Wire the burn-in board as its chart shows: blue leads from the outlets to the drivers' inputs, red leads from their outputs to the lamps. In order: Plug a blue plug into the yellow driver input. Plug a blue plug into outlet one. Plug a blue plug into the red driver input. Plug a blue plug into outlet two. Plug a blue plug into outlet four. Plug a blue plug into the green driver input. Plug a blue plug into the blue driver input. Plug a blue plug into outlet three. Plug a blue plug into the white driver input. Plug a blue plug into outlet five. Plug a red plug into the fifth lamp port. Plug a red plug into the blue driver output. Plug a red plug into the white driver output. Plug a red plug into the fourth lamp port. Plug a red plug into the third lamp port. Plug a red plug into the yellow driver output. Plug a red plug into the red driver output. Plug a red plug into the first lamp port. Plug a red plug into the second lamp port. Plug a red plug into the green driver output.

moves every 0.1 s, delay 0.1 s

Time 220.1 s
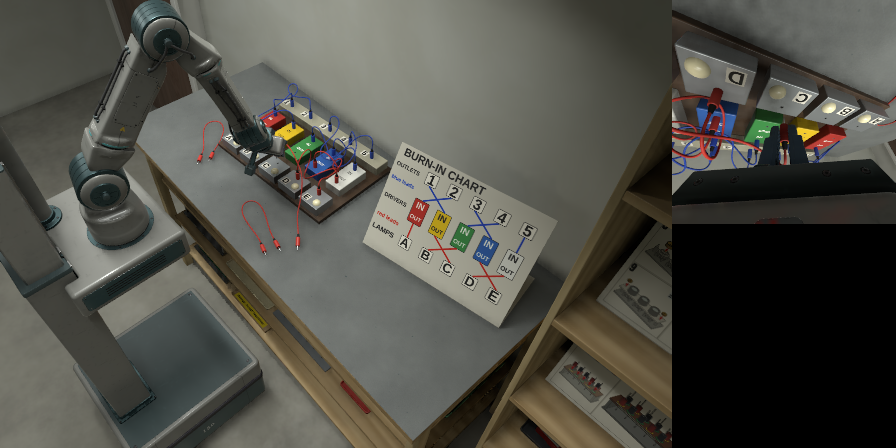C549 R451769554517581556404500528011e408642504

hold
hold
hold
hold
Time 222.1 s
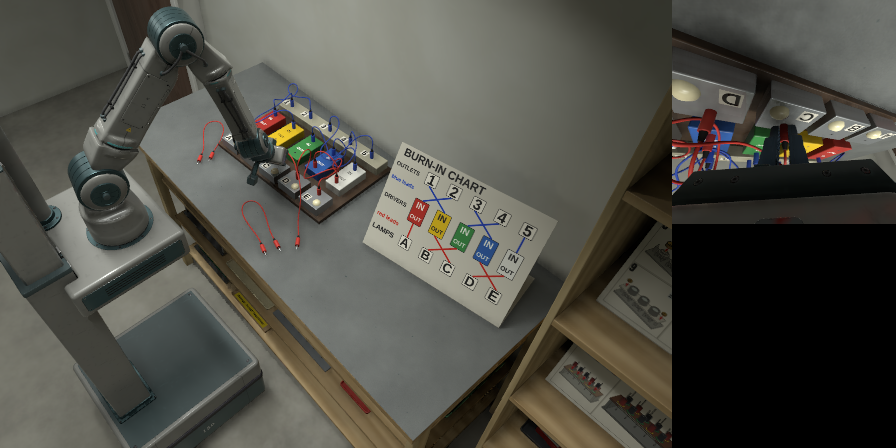C549 R452777554518580558404501528011e414648509

R500504501
R500500500
R500499500
hold
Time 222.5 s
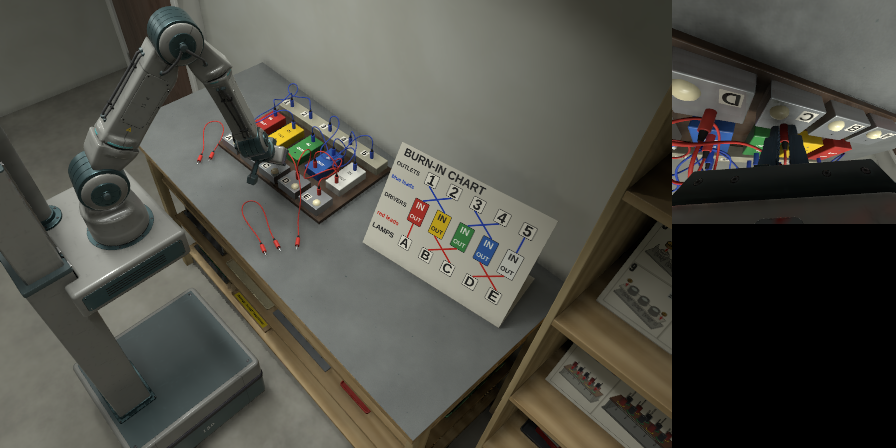C549 R452777554517581557404500529011e413648509

hold
R500499500500500500517
hold
hold
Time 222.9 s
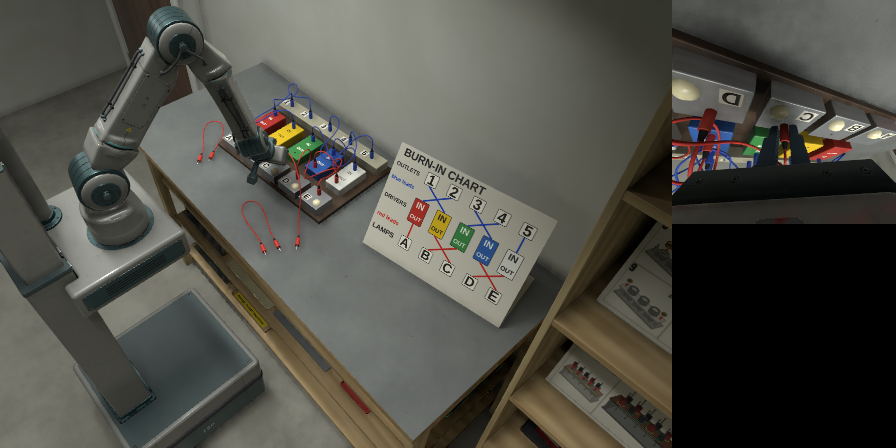C549 R452777554517581556404500529027e413648509

R500500500
R499496497
R497488492
R496475485500500500506
R496464479499499500500
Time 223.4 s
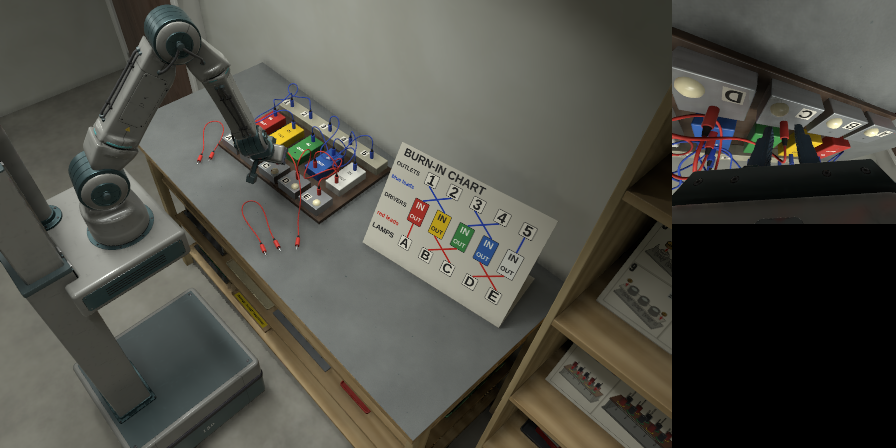C549 R451775553517581556404500529028e411646507

R498460477496499502500
R500463476491499503500
R502468476487498504500
R505474472484497504500
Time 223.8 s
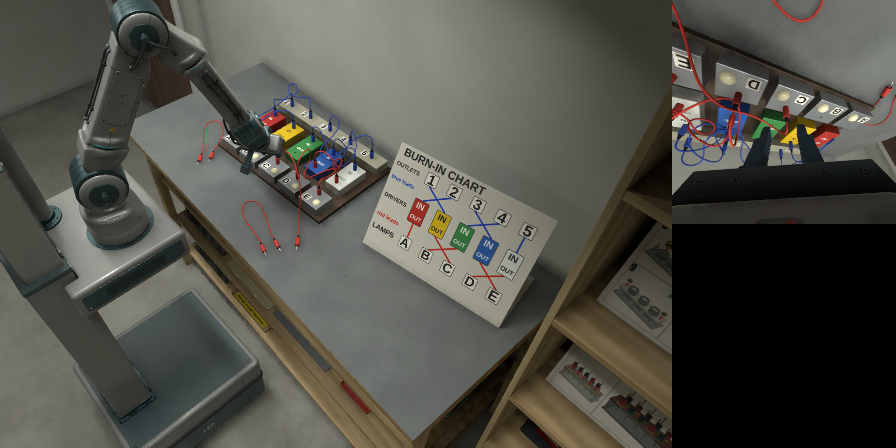C549 R450759543515584552404500527034e399635497

R508479466481497505500
R511486460478497506500
R514493455476497506500e497503517
R516502452475497505500
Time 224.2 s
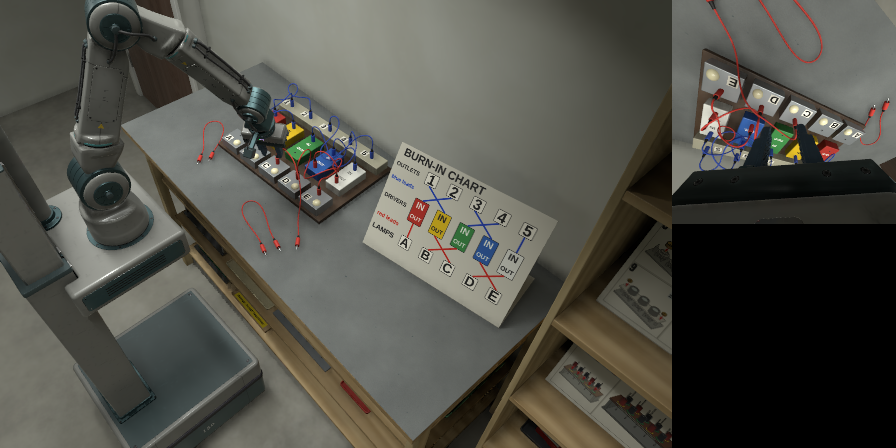C549 R453750530507596529403500523034e389631497

R518509453474496505500
R518517454474496505500
R518524457475496505500
R516530461475497504500
